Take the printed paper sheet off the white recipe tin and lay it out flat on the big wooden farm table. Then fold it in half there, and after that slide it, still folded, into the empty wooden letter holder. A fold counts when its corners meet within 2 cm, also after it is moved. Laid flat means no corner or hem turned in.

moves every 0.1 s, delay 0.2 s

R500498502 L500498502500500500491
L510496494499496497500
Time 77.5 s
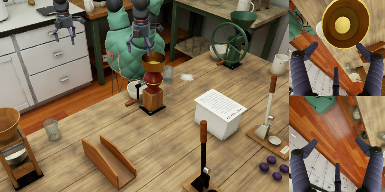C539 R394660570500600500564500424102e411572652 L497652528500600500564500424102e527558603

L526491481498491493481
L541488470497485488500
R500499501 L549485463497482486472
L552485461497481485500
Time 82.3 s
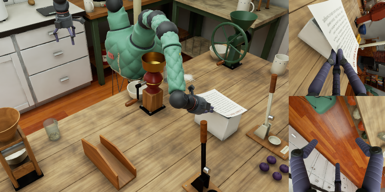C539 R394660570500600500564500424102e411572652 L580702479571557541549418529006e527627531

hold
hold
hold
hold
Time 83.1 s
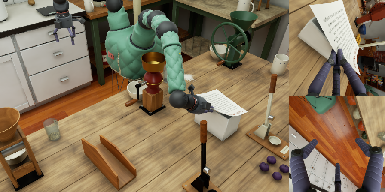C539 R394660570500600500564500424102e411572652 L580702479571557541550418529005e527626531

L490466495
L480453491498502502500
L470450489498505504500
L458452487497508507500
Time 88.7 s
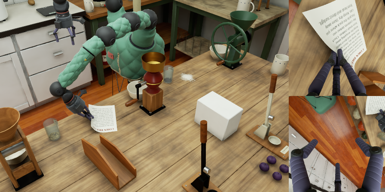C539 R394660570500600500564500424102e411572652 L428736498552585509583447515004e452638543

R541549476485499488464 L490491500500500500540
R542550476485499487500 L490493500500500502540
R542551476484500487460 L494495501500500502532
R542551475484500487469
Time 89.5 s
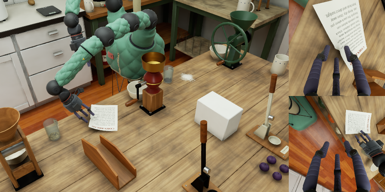C539 R419690555526593472561462430042e410580644 L425734497552585510583447515045e450639544

R540550476483500487483 L503498502499500500528
R540551476484500488500 L503498502
R540550476484500488486 L503498502
R541550476484500487500
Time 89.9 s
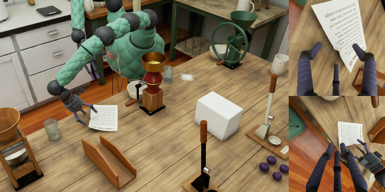C539 R433706547539582458554443439018e409592636 L426734498552585509583447515087e451639543

R539547477484500488500
R528533483487500491500
R516518491
hold
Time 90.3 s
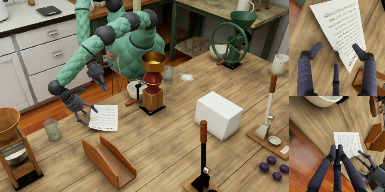C539 R446722540550569447546427449007e413611630 L427734498552585509584447516087e452638543

hold
hold
hold
L498491504500504500460
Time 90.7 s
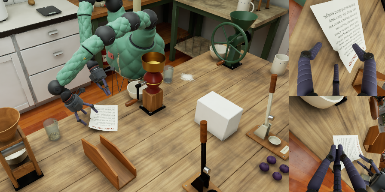C539 R448726538552564443544423453007e415619629 L427734498552585509583447516087e452638543

L495484506500508500460
L494478507500508500460
L497478505500505500460
L505486503500502500460
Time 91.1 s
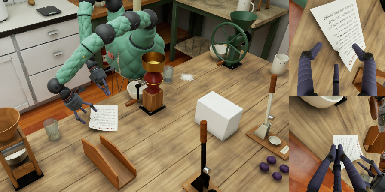C539 R448726538552564443543423453007e415619629 L426732499552585507584447511081e451636544

L511494502500501500460
L514504502500500500472
L512510501
L508515501500500500500
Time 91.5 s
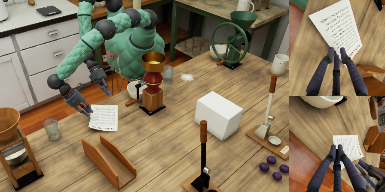C539 R448726538552564443543423453007e415619629 L427728499553585505584447509012e452630544

L504518500
L502519499
L501517499
hold
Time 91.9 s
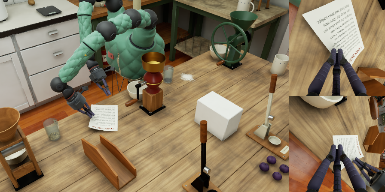C539 R448726538552564443543423453007e415619629 L429733499553585505584447509006e454632543

hold
L500500501
L500497501
L500489501
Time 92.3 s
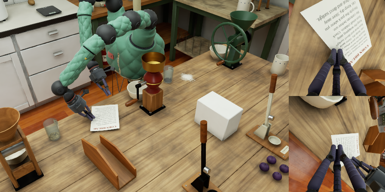C539 R448726538552564443544423453007e415619629 L429737499553585505584447509006e453636543

L500479501500500500536
L497471502
L493470503500500500540
L487478503500500500540
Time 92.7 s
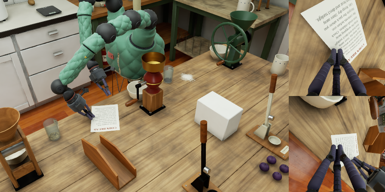C539 R448726538552564443543423453007e415619629 L429734498552585505585447509006e453634543

L484489503500500500540
L489503504500500500540
L497513505500500500540
L505516504500500500528
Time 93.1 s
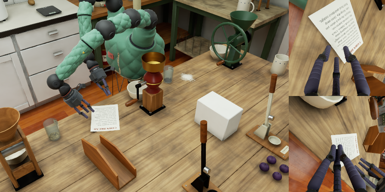C539 R448726538552564443544423453007e415619629 L425728499552585505585447509050e452631544

L508515504
L507510503
hold
hold
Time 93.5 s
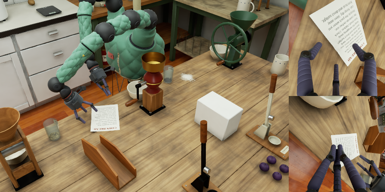C539 R448726538552564443544423453007e415619629 L426733500553585506585447508087e451634544

hold
hold
R509507493500501500500 L497498502499498500460
R518515486 L493498502499496500460
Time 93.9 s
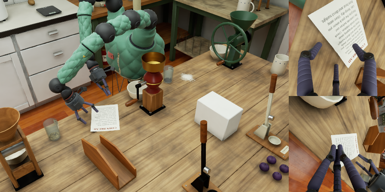C539 R448726538552564443543423453007e415619629 L427734500552585505585447508087e452634544

R525523480500502500500 L493499502500495500460
R525524480500503500500 L496501502
R519520486 L500502502500498500500
R511515493 L502503503500499500460
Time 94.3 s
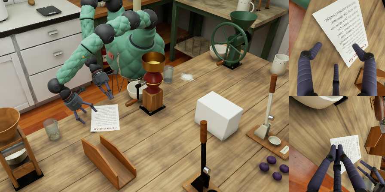C539 R453731533551564443543423452007e418623626 L425734500552585507584447512087e451636544

R505512498 L502502502500499500460
R502510500 L501501502500500500500
hold
hold
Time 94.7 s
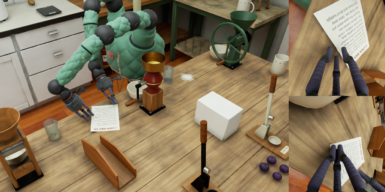C539 R457736530550564442542423451007e422630623 L425736500552585508584447513028e451637544

L501498502
hold
hold
hold
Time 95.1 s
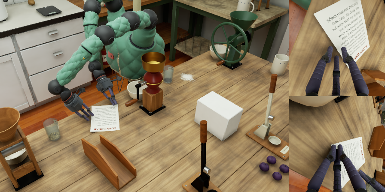C539 R457737530550564442542423452007e422631622 L425736500552585508584447513028e451638544

L502499501
L504500501
L507500502
L510499503
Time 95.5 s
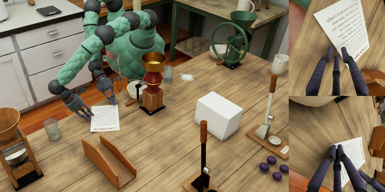C539 R457737530550564442542423452007e422631622 L426736500552585508584447513028e451638544

L511498503
L512498503
L511497502
L510495502
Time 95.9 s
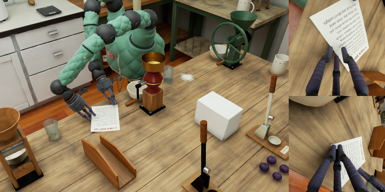C539 R457737530550564442542423452007e422631622 L428736501552585508584447513028e452636543

L510492503
L509491502
L507492502
hold
